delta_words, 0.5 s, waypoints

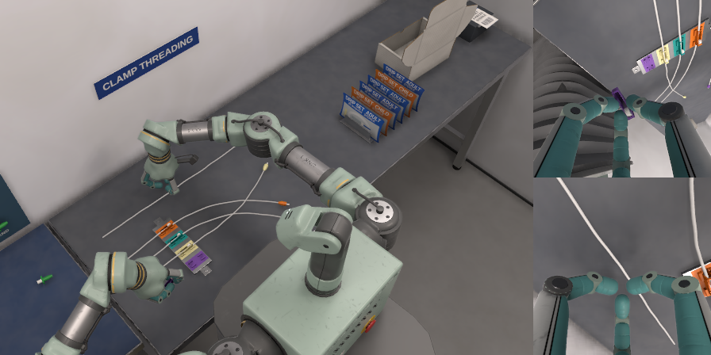R -274 1329 940, -4 100 4, -33 2 -94, 13, tips 0 -14 132, 13 7 133, -13 7 132. L -207 1205 579, 35 87 34, -67 -2 74, 10, tips 0 14 147, 9 -7 145, -10 -8 146. Base. Camera 1368, 1 81 59, 100 -2 0

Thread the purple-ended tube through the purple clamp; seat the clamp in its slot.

R away 1 open 1t500501500i500500500m500499500 L left 9 up 6 near 13 tipaway 1 ccw 1 tipright 2 close 10t500495498i499503499m500502499 B500500500
